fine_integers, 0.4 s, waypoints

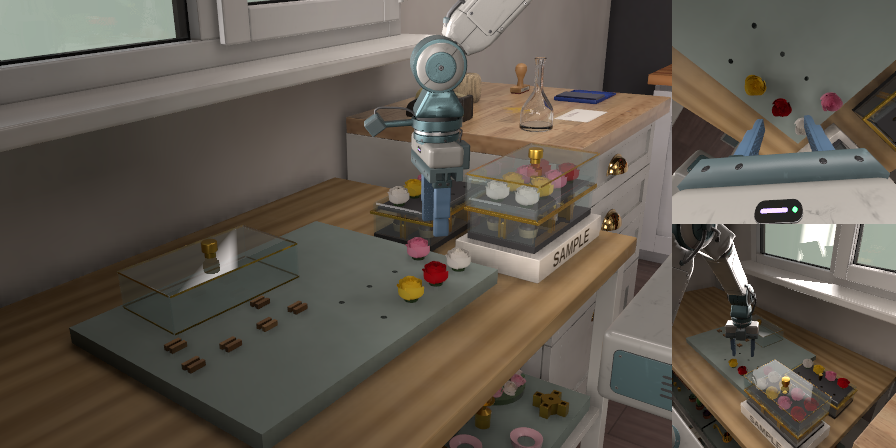R 449 124 125, 0 1 -100, 71 -70 0, 56. Base. Camera -43 949 480, 59 -72 -35, -78 -62 -4
44872,12391,12465,-28917,-12167,-71,5648,0,0,0

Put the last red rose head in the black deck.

44372,12637,4765,-28896,-12135,-87,5648,-3,0,3
